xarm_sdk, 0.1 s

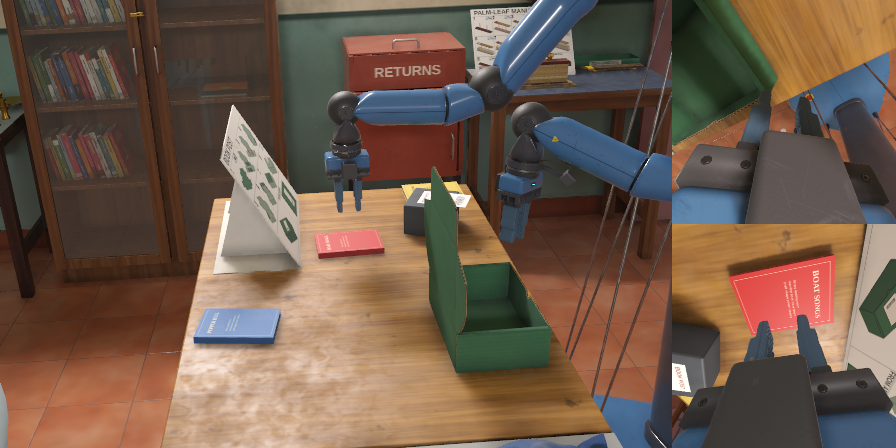R 618 -274 104, 0 1 -100, 100 -8 0, 30. L 347 12 126, 14 6 -99, -75 -64 -14, 30. Base. Camera 935 1335 788, -16 -90 -41, -98 19 -4
right.set_servo_cartesian([618.3, -273.9, 104.3, -179.8, -0.3, 85.4])
right.set_gripper_position(272)
left.set_servo_cartesian([347.5, 12.4, 126.4, -171.7, -2.6, -49.9])
left.set_gripper_position(270)
base.move(0.0, 0.0, 0.0)

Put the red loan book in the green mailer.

right.set_servo_cartesian([618.2, -272.6, 105.2, -179.8, -0.2, 85.4])
left.set_servo_cartesian([347.1, 13.4, 126.5, -171.7, -2.7, -49.9])
base.move(-0.1, 0.2, 0.0)
